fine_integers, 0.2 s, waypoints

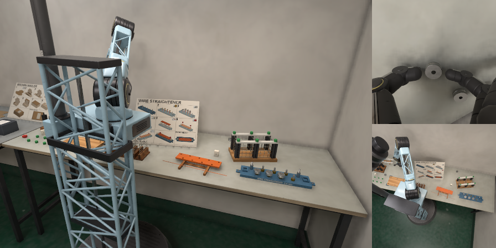R 474 446 13, 0 0 -100, 70 72 0, 43, tips 0 -35 158, 30 125 157, 0 32 160, -30 125 157. Base. Camera -694 -687 653, 85 38 -36, 41 -91 2
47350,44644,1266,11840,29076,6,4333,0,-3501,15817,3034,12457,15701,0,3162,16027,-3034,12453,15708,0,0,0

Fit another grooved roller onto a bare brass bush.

47281,44621,435,11861,29054,36,3625,0,-3158,15815,3034,12484,15736,0,2677,16027,-3034,12399,15751,5,-3,-6
